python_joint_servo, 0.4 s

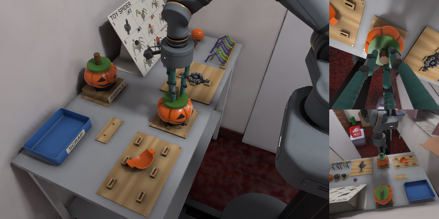R joints 77 -91 44 88 -15 57 112, 504 -50 143, 0 0 -100, 92 -40 0, 33. Torso joints 804. Base. Camera 257 576 757, 29 -63 -72, -91 -42 0
arm.servo_j([1.341, -1.587, 0.760, 1.530, -0.264, 0.997, 1.960])
arm.gripper.move(0.033)
torso.move(0.804)
base.move(0.000, 0.000, 0.000)

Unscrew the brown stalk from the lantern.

arm.servo_j([1.368, -1.618, 0.772, 1.505, -0.277, 1.012, 2.826])
arm.gripper.move(0.000)
